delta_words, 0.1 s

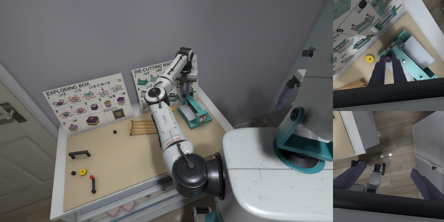R 511 528 499, 0 100 0, 100 0 -2, 128. L 68 664 749, 0 100 0, 97 0 -23, 17. Base. Camera 784, -4 73 69, 100 6 0

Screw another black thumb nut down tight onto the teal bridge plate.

R right 0 L up 1 away 1 cw 6 open 11 B500500500
